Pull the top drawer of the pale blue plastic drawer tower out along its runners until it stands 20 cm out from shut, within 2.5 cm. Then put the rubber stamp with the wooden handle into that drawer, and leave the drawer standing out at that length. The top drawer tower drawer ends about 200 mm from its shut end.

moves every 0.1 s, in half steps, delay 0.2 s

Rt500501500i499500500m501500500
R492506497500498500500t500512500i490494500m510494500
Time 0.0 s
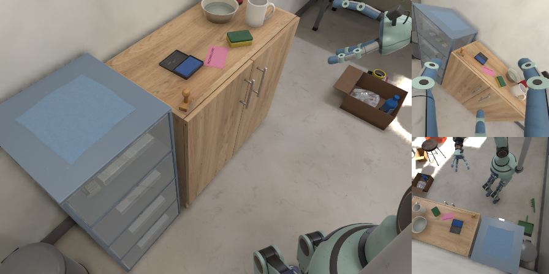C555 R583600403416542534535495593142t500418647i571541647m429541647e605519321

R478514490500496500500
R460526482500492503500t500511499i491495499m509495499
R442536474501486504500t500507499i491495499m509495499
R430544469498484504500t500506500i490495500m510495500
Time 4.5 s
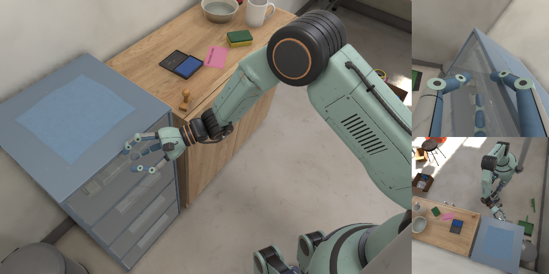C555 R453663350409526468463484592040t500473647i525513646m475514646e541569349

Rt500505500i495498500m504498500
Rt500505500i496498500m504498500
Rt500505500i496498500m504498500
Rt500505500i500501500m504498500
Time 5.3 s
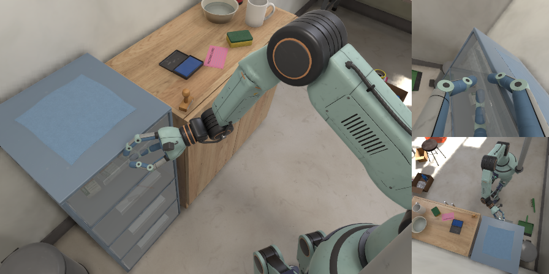C555 R453663350409526468463484592022t500486647i521512647m484509646e541569349

Rm504498500
Rt500499499m504498500
Rm504497500
Rm504497500
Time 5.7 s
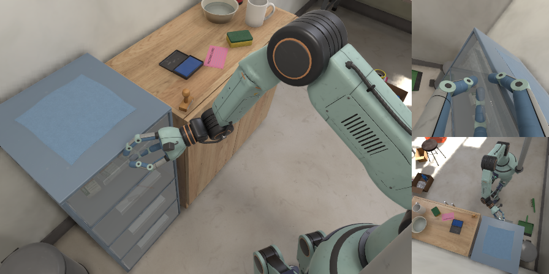C555 R453663350409526468463484592020t500485647i521512647m488507647e541569349

Rm505497500
R501500499m505497499
R506500495t500508496i489494495m510494493
R513500488t500515492i479488489m519488485
R525500480t500520488i473484483m526484478
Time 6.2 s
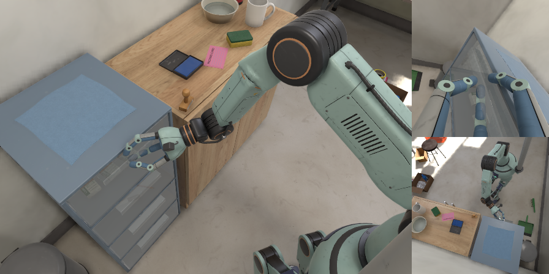C555 R453663349409526468463484592016t500487646i521512647m491507648e541569349

R540500470t500516491i473484483m526481478
R555500459t500513492i473484482m525481478
R561498454
R564500451m524482479
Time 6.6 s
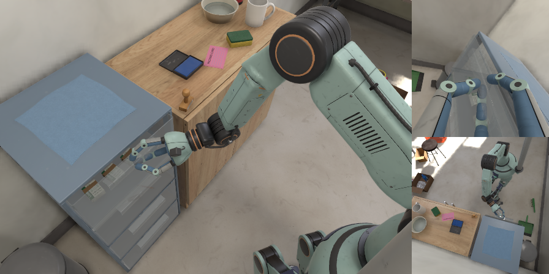C555 R460663344409525468464484592010t500492643i519511646m494507646e543566349

R567500452
R570498449
R567498449
R565498450i472486483m523482480
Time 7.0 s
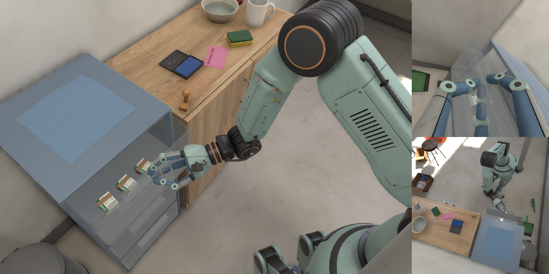C555 R475663332409525468464484592010t500492643i519511646m494507646e545562348

R565498453t500508496i479490489m517486487
R558498457t500510495i477489487m519485485
R549498465t500512494i475488485m522484483
R536498474t500514492i472487483m524482479
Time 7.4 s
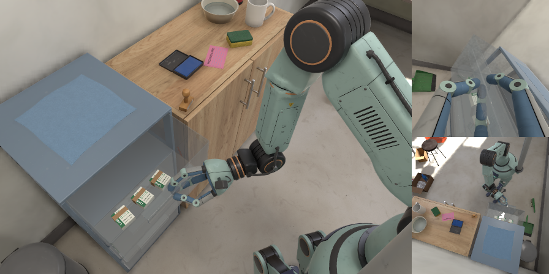C555 R488663322409525468464484592011t500491644i518510646m493507646e547561349

R525498483
Rm524482480
R506498498i472487482
hold
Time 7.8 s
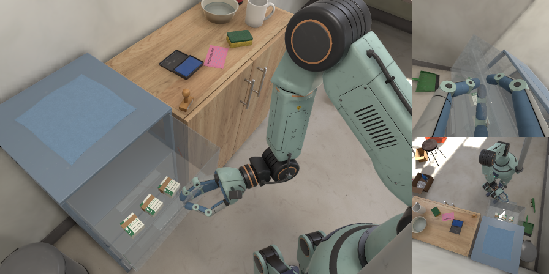C555 R492663319409525468463484592010t500491644i518510646m493507646e548561350

hold
R504498499t500507496i485493492m513490491
R506500498t500499500i499500500m501500500
Rt500498500i502501500m498501500
R504502499t500496500i503502500m497501500
Rt500487501i509505500m486506499
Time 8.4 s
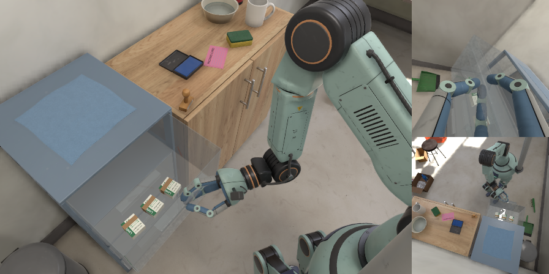C555 R492663318409525468463484592014t500490644i520512646m492509647e548561350

R503504500t500474502i521512499m474511498
R501504501t500476502i519511500m469513497
R501504499i509505500m482508499
R510502491t500493501i498499500m495502501
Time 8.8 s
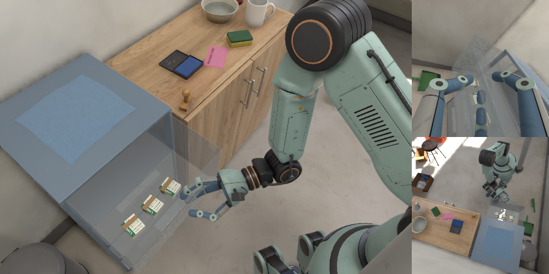C555 R493664318409526468463484592056t500468646i536521646m471518646e548562350

R524500484
R536496484497500497500
R545490490496498493500
R554480516493498483500i499499500
